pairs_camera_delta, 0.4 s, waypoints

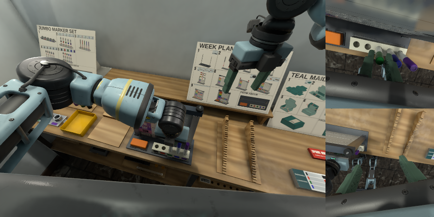R 226 -62 386, 1 67 74, 99 -11 9, 80. L 36 134 550, 4 53 85, 96 20 -18, 24. Base. Head 4 48. Camera 626, 0 -67 -74

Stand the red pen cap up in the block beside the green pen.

R: position x=+0 y=+0 z=+0 | L: position x=+0 y=-7 z=-8 grip=+1 | base forward=+0 left=+0 turn_left=+0.0
